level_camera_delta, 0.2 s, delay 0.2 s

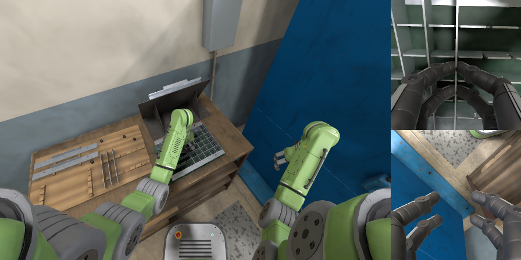R 418 662 287, 0 100 0, -97 0 22, 40, tips 18 -28 146, 18 28 147, -18 28 147, -18 -28 147. L -48 727 416, 2 100 1, -87 2 -49, 0, tips 19 5 145, 18 -6 146, -18 -5 146, -18 6 145. Base. Head 0 53. Camera 769, 0 80 60, 100 -1 0

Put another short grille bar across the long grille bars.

R500500500500500500501t500500500i500500500m500500500r500500500 L500500500500500500502t500503500i500497500m500497500r500503500 B500500500
